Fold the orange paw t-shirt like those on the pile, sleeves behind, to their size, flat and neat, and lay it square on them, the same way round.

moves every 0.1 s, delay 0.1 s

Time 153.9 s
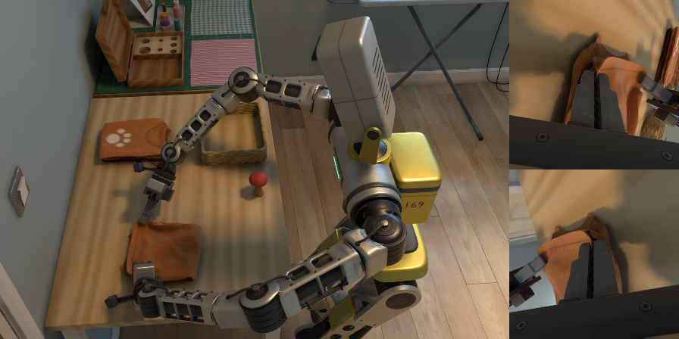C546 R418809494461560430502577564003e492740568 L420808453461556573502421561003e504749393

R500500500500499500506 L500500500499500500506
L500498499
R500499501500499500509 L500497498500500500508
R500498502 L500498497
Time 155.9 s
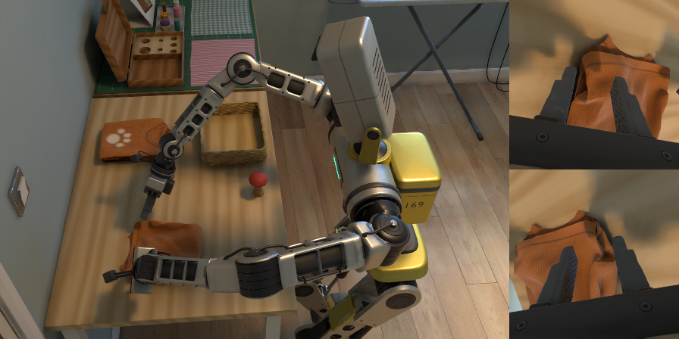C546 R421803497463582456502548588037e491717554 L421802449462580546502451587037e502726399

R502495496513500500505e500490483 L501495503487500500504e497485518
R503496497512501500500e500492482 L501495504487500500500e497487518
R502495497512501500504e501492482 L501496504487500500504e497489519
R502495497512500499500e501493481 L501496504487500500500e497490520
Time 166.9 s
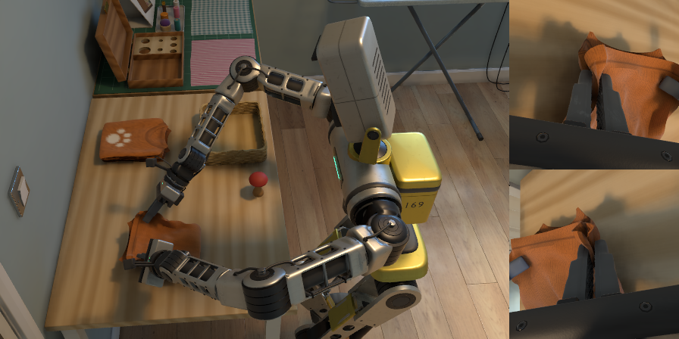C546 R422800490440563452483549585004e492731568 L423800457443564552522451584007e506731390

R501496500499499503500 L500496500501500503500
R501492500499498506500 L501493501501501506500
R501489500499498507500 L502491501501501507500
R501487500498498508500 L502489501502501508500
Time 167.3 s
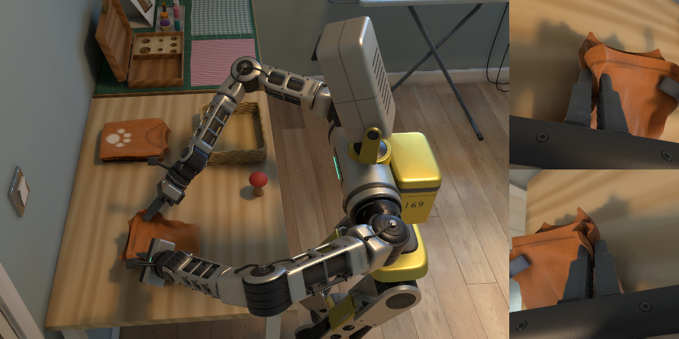C546 R422798490437559450478548585004e493733571 L423798457440560553526451584007e506729390

R502486500498498509500 L502487500502501509500e500474511
R502485500498498511500e509520515 L502485500502500510500e501478509
R502483500498497512500e510524515 L502484499502500511500e502488502
R501482500498497512500e511525514 L502484499502500512500e504495496
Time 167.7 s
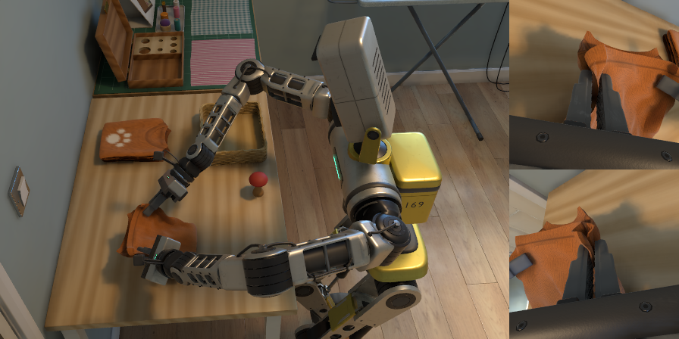C546 R423791489431548447469547583004e496739576 L424792457432549555533453582007e506719394

R501481499498497512500e511528512 L502483499502501513500e504500492
R502481499498497513500e515539510 L502482500502501513500e505504489
R501480500498496514500e518547507 L502481500502501513500e506507486
R500480501498496514500e519547502 L502481500502502514500e506510486
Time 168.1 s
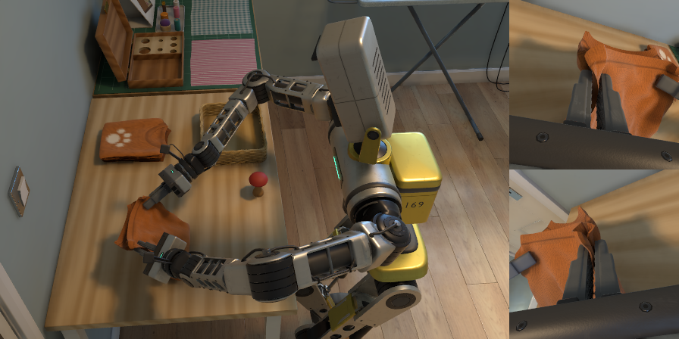C546 R424783489426534442457542580004e501753582 L425784457425533557543458580007e508718391

R501479501498496515500e518542498 L502481500501502514500e506512486
R501479500498496515500e516534496 L503481500501502514500e507513485
R501479500499496515500e513527495 L503480500501501514500e507515486
R501479500499496515500e510520495 L502479500501501515500e507515487
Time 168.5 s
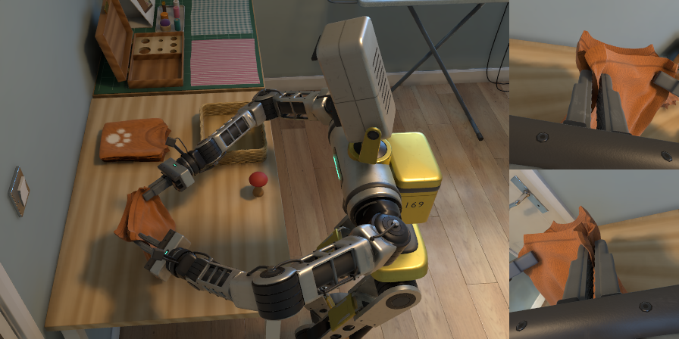C546 R424774490424516437444533576004e509770582 L426775457421516559553467579007e511722385

R501479500499496515500e508515496 L502480500501502514500e506516488
R501478500499496514500e505509497 L502479500501502514500e506515489
R501477500499496512500e502503499 L501478500500502513500e506513490
R501477500499496511500e499498501 L501477500500502511500e506510491
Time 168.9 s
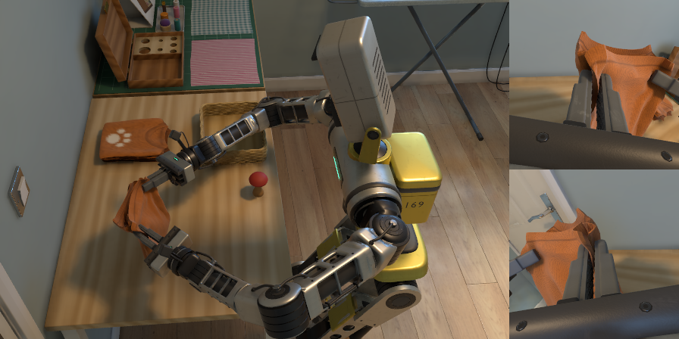C546 R425764490426499432434521572004e512777580 L427766457421498561560479577007e513729380

R500477500499496510500e496494502 L500477499500501509500e506507493
R499477500500496509500e495491503 L500477500499501508500e505502495
R499477500500496507500e494488503 L500477500499501508500e503497497
R500477500500496507500 L500477500500501508500
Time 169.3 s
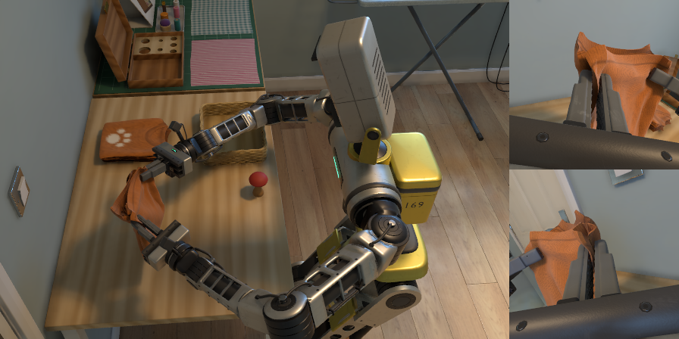C546 R425754490431488428427512568004e511775581 L427756457423489563564489576007e516732377

R499479500500497507500 L500479500500501506500
R499481500500498506500 L500480500499501506500
R499482500500498505500 L500482500499501505500
R499485500501498504500 L500485500500501504500
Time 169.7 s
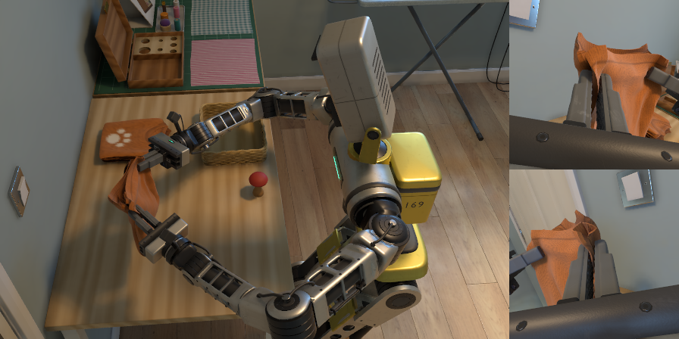C546 R424745490436481426424505564004e508769582 L427747456425482564566496575007e517730376

R499492500 L500491500500501503500
R500498500500499501500
L500500500500500500500
R500500500
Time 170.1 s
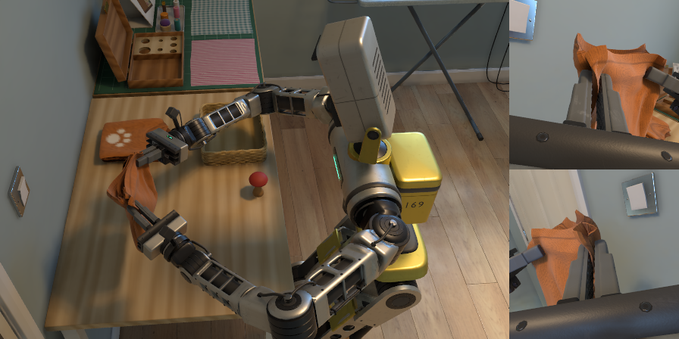C546 R424742490438480424422502563004e507765583 L427744456427479565566498575007e517729376

hold
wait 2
B495500500
B482500500
L501499500 B467500500
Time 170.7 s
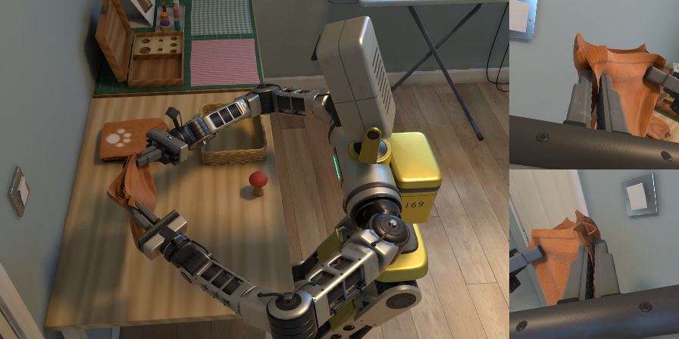C546 R424742490438480424422503563004e508765583 L427744457426480565566498575007e518729376

B460500500
B464500500
B477500500
B492500499
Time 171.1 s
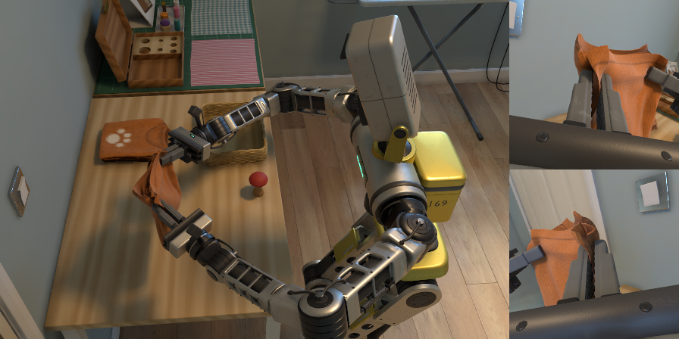C546 R440742491438480424422502563004e523765584 L443743458427479565566498575007e533729377

B500500494
B501500487
B498500480
B496500473
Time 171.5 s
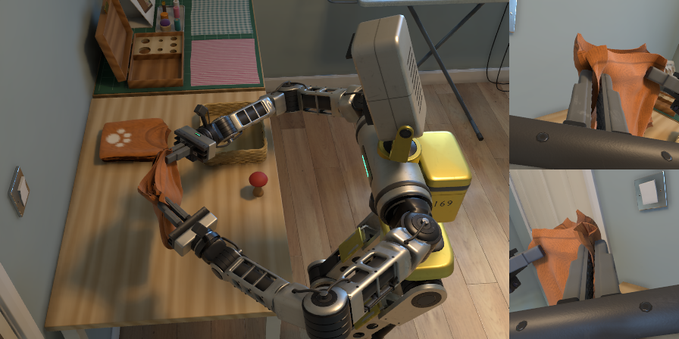C546 R442742494436480426424502565004e527766586 L444744461428480566568498574007e533729378

L500500501 B494500467
R500500501 L500500501 B493500461
B493500454
B492501448
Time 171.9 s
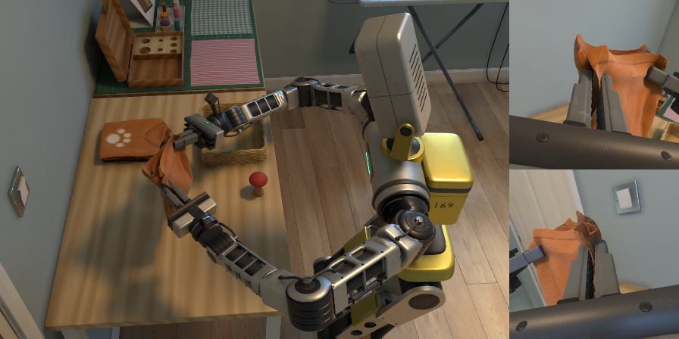C546 R446742509429480432430502572004e539765592 L445744476435480573575498566007e525729385

R500500501 L500500501 B491501443
B490501438
R501499501500501500500 B490500434
L500500501 B490500430
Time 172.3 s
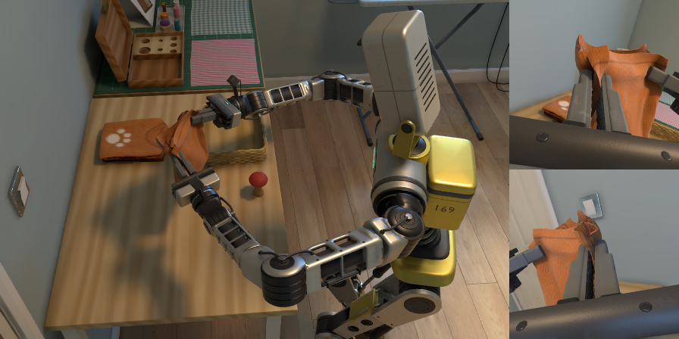C546 R456742535419480445444502583004e563765600 L449744502448479583585498552007e512729399

B489501426
B488501423
R500500500 B488501421
B488501419
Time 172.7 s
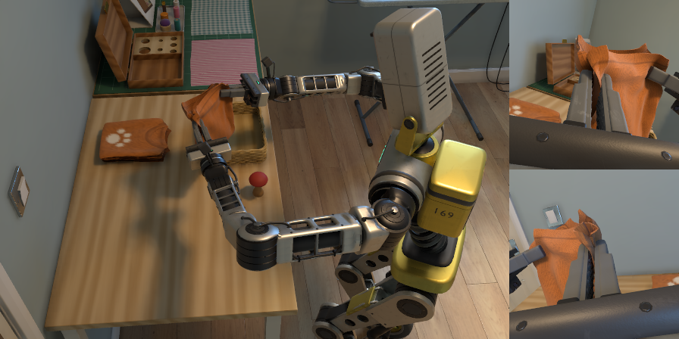C546 R476742565408480466464502593004e594766605 L461744535468480593595498532007e500729420

B487501418
B487501417
B487501417
B488501418
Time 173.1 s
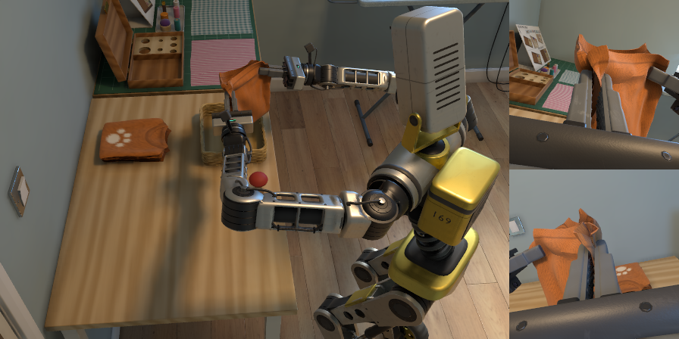C546 R505742592403480490489502599004e630766601 L484744567493480598600498507007e492729446

B488501419
B488501421
B488501424
B489501427
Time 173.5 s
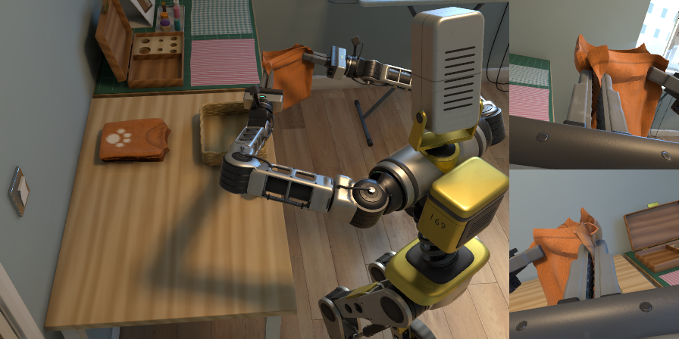C546 R540742611403480514514502599004e662766588 L513744592517480596598498482007e490729472

B489500430
B490500433
B491501438
B491501443
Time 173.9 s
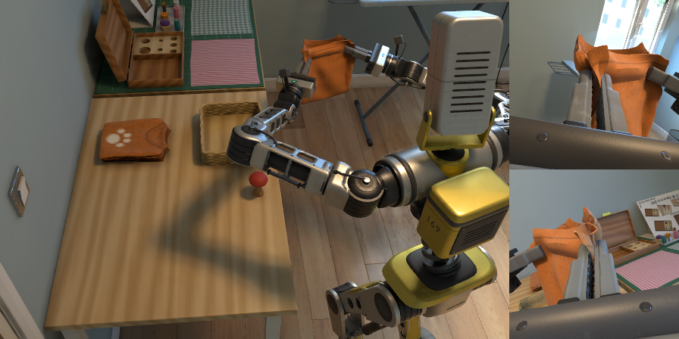C546 R573742620408480535535502594004e688766571 L542744607538480590592498461007e495729495

B492500449
L500500499 B493500455
R499500500 B494500461
L498500500 B495500467
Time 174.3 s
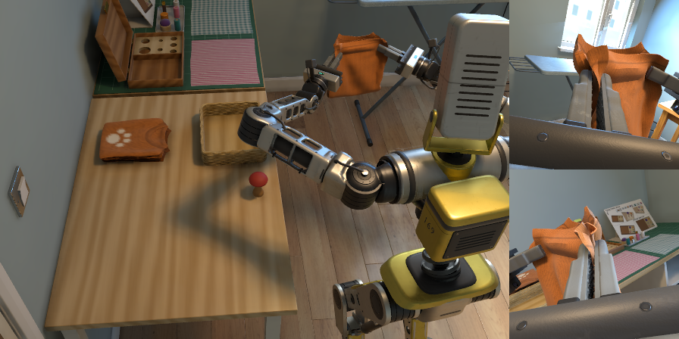C546 R598742622415480549550502587004e704766555 L566744614552480583585498447007e501729511

B496500473
L499500500 B497500480
B498500487
R499500500 L499500499
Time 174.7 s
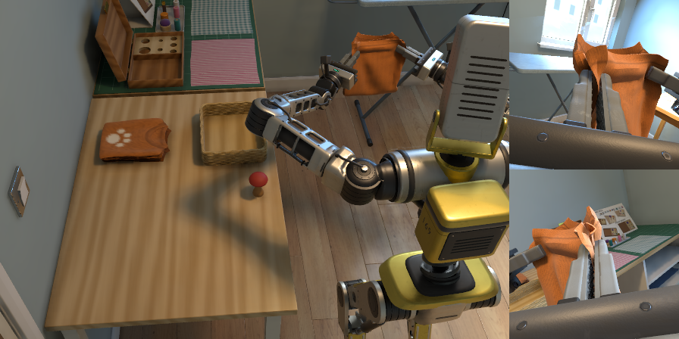C546 R612742621420480556557502582004e711766545 L579744616559480578580498440007e505729519

B504500499
B512500500
B521500500
B531500500
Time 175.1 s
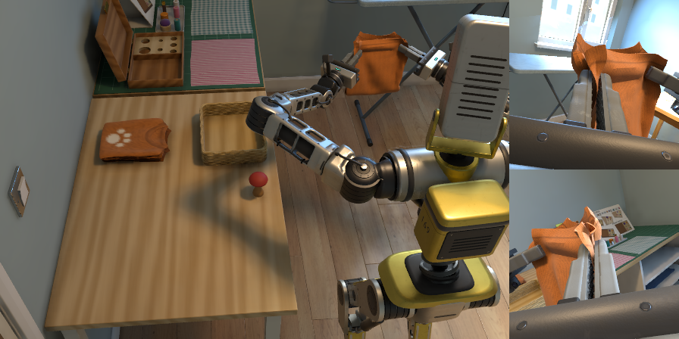C546 R613742622420480557558502581004e711766547 L579743617559479578579498439007e505729522

R499500501 B540500500
B547500500
B553500500
B559500500
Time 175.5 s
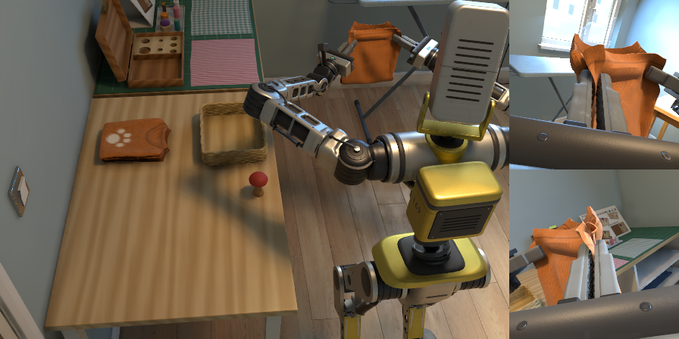C546 R610742639420480557558502581004e709766563 L577744634559480578579498439007e503729538

B563500500
B566500500
B568500499
B568500499
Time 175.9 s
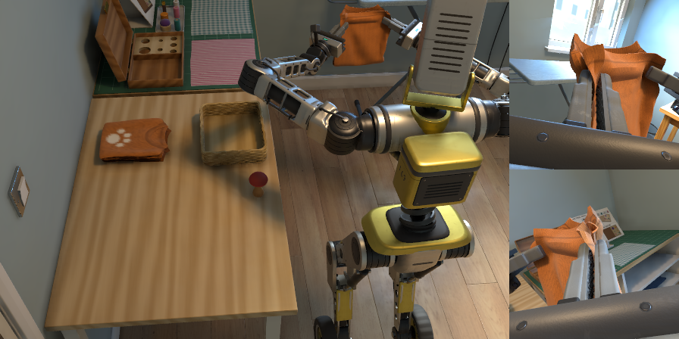C546 R606742667420480557558502582004e704766590 L573744661559480578579498439007e499729566

B566500500
B562500500
B558500500
B553500500
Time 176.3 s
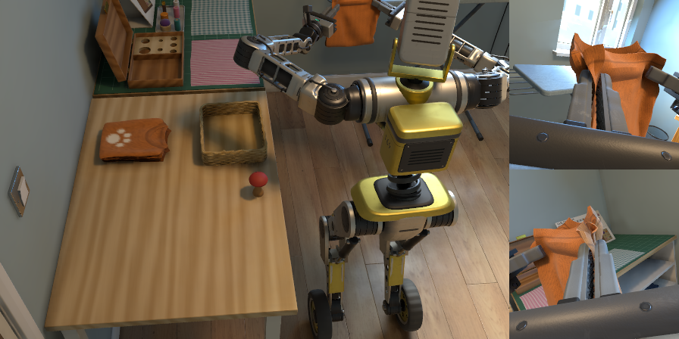C546 R601742696420480557558502581004e700766619 L569744691559480578579498439007e494729595

B547500500
B540500500
L500499499 B531500500
B522500500
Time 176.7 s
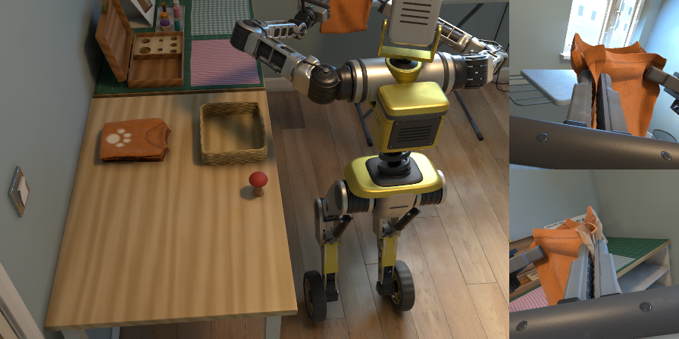C546 R598742717420480557558502581004e697766640 L565744712559480578579498439007e491729616

B512500500
B504500501
B501500505
B501500512
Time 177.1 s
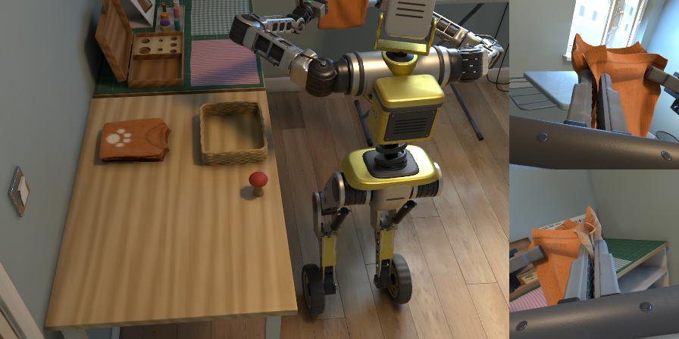C546 R597742723420480557558502582004e696766647 L564744718559480578579498439007e490729622

B503500519
B504500526
L499500500 B505500533
R499500500 B506500540
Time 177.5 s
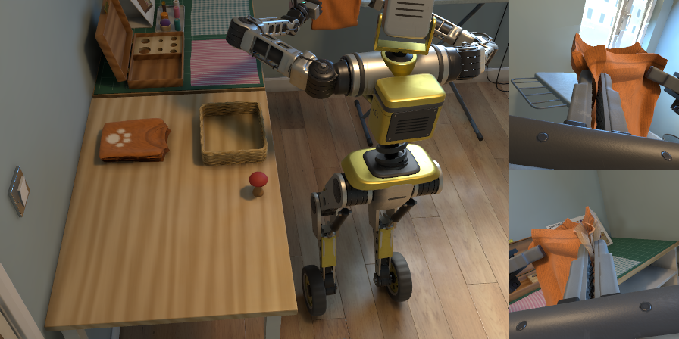C546 R589742723417480553553502585004e692766653 L556744717555480581582498443007e487729617

B507501546
L499500500 B508501552
R499500500500499500500 B509500557
B509500562
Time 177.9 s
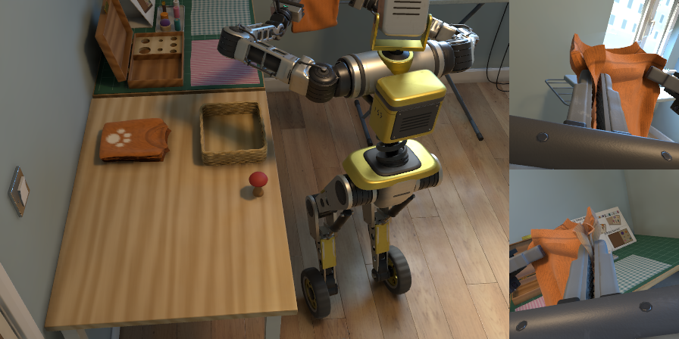C546 R566742723411480541541502591004e678766667 L535744711543480588590498455007e481729603

L500500500 B509501566
B510501570
L499500499 B511501574
B511500577
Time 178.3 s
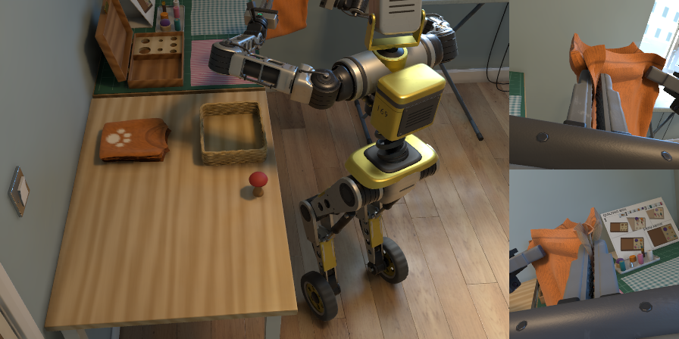C546 R535742716404480521521502598004e656765684 L507744699525480595597498474007e476729582

B511500579
R500500499 B512501581
L500500500500499500500 B512501582
B512501583
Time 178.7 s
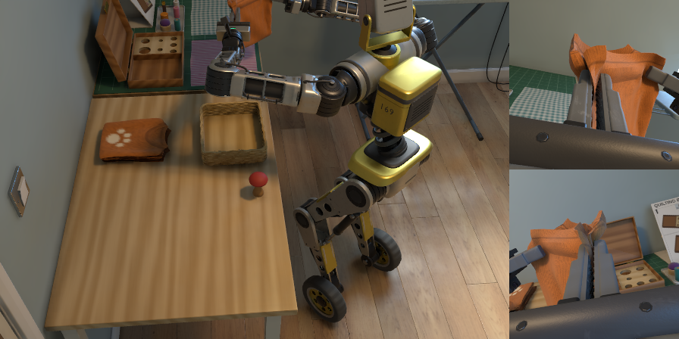C546 R501742701402480498497502600003e625766699 L477744676501480598600498498007e475729555

B512501583
B512501582
B512501580
B511501578
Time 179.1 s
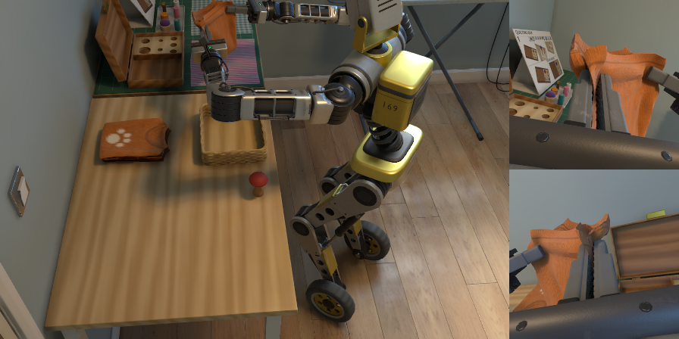C546 R469742675406480473472502596003e590766705 L453744646475480595597498525007e482729528

B511501576
B510501573
B510500569
B509500565
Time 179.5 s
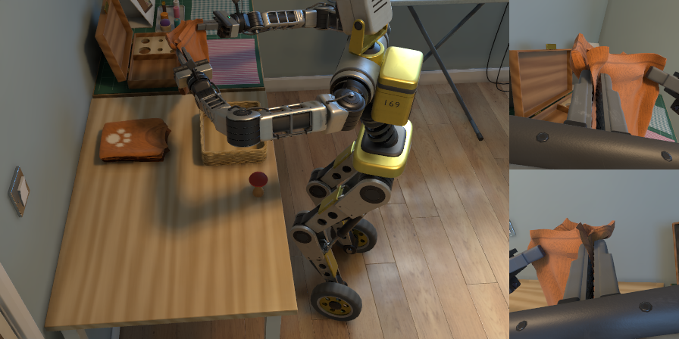C546 R447742646415480452450502587003e558766703 L438744613454480586588498547006e493729506

B509501560
B508501555
B507500550
R501499501 L500499501 B506500544
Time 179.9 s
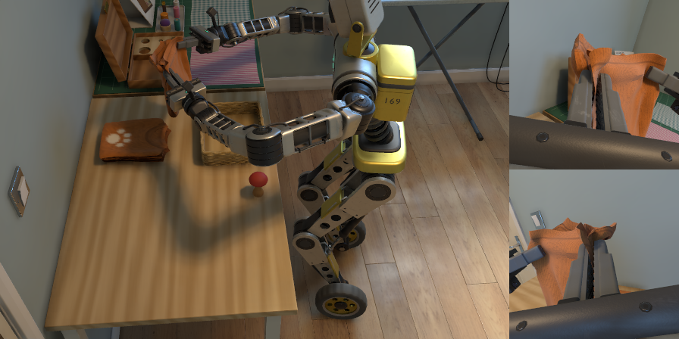C546 R434742619425480436435502576003e532766696 L431744585439480576578498562006e506729490

B505500537
R500500501 L500500501 B505500530
B504500524
B503500517
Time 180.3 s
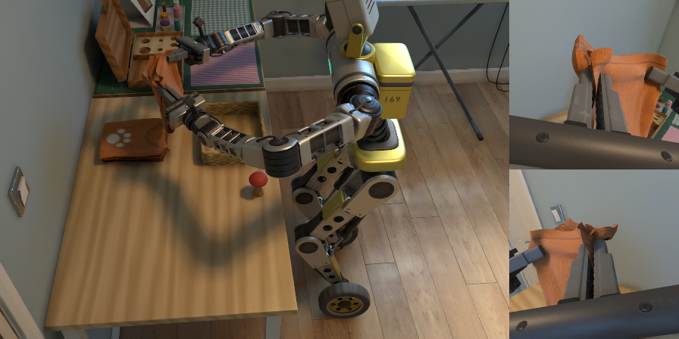C546 R429742601433480428426502568003e518766690 L430744568430480568570498571006e516729482

R501500501 L500500501500501500500 B501500510
hold
hold
hold
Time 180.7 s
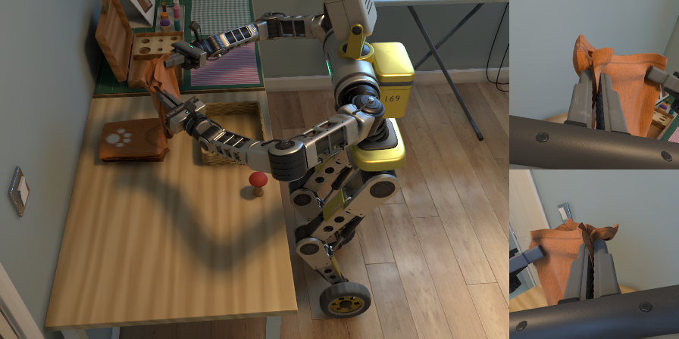C546 R428742596436480426424502565003e514765687 L430744563428480567568498573006e519729480

hold
hold
hold
hold
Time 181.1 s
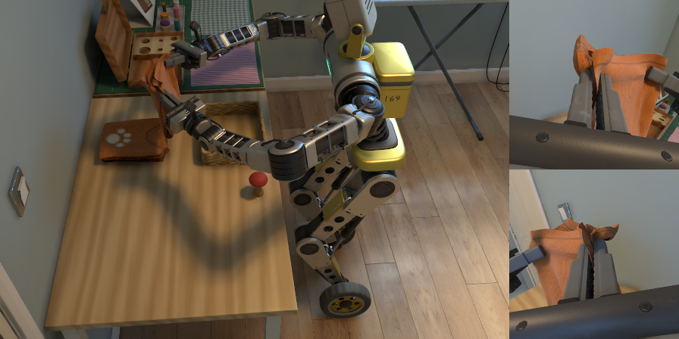C546 R428742596436480426424502565003e514765688 L430744563428480567568498573006e519729480

hold
hold
hold
hold
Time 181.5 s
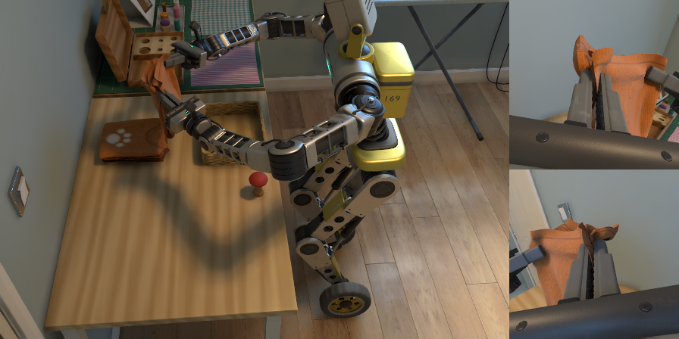C546 R428742596436480426424502565003e514765688 L430744563428480567568498573006e519729480

hold
hold
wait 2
B503500501
B513500503
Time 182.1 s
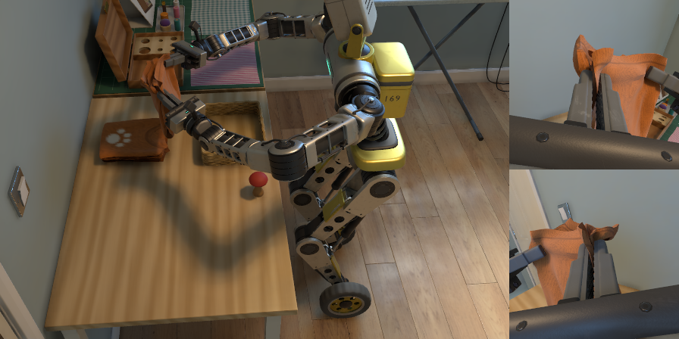C546 R428742596436480426424502565003e514765687 L430744563428480567568498573006e519729480

B528500508
B542500512
B550501514
B550501513
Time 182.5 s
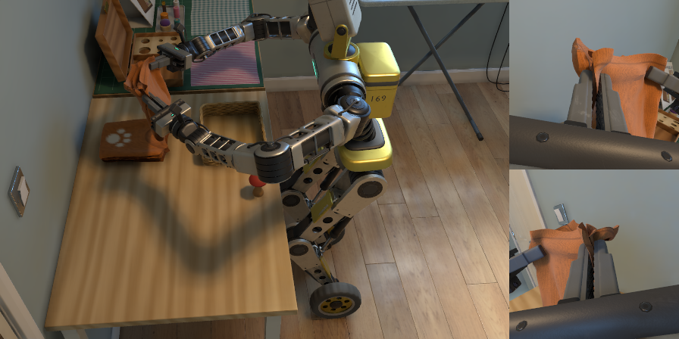C546 R414742591438480424422502563003e501765685 L417744558426480565566498575006e510729478

B542501511
B528500508
B512500504
hold
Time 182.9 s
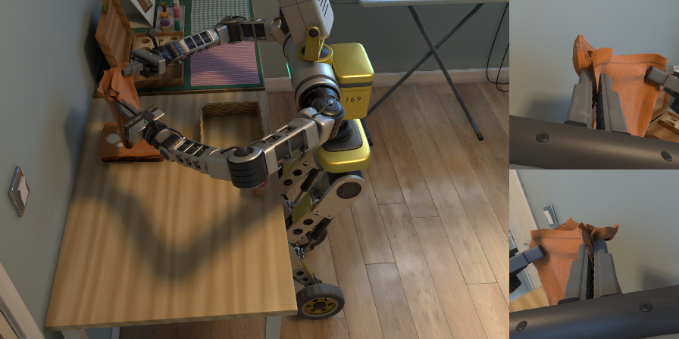C546 R397742585440480422420503560003e479765681 L401744551424480562564498577006e495729474

hold
hold
hold
hold
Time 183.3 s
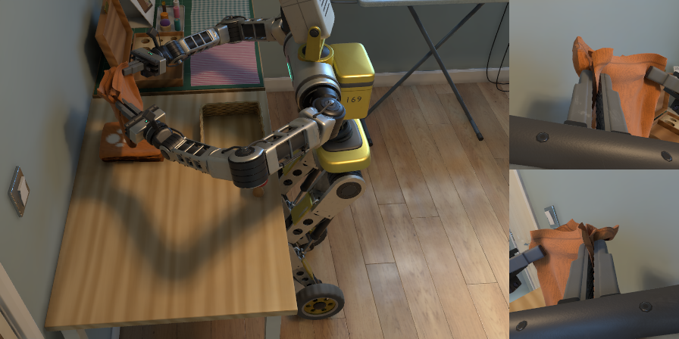C546 R399742585440480422420502560003e478765681 L402744552425480562564498577006e495729474

hold
hold
hold
hold
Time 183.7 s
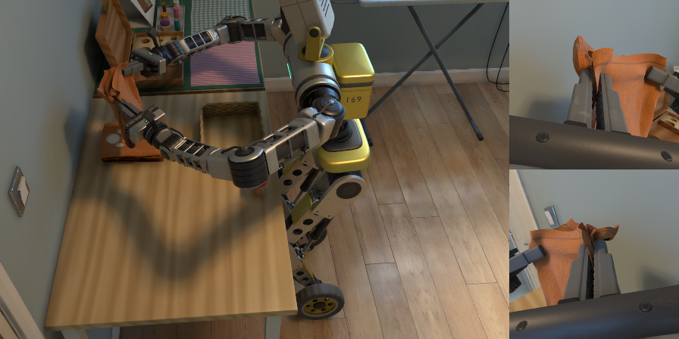C546 R398742585440480422420502560003e478765681 L402744552424480562564498577006e495729474

hold
hold
hold
hold
